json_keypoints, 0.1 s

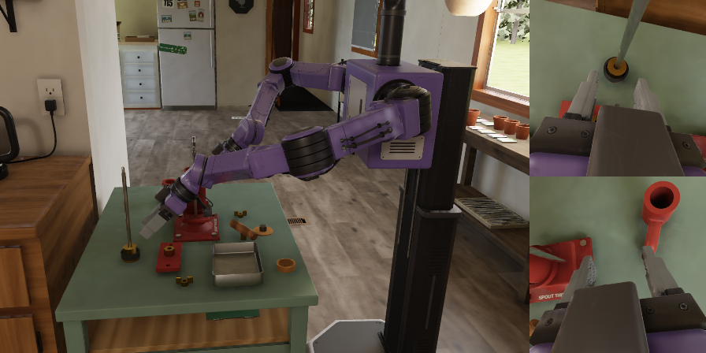R 565 -143 108, 71 6 -70, 8 -100 0, 66. L 688 181 88, 70 5 -71, 8 -100 0, 50. Base. Camera 453 1287 616, -5 -94 -33, -100 5 2
{"right": {"points": [480.3, -149.7, 192.9, 561.7, -100.1, 108.3, 568.7, -185.4, 108.3]}, "left": {"points": [603.3, 174.5, 172.8, 690.6, 146.0, 87.9, 685.2, 216.1, 87.9]}, "base": [0.0, 0.0, 0.000]}

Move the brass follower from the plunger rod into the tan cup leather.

{"right": {"points": [480.1, -149.9, 192.9, 561.5, -100.3, 108.4, 568.5, -185.6, 108.3]}, "left": {"points": [603.2, 174.8, 159.0, 690.6, 146.2, 74.2, 685.2, 216.2, 74.1]}}
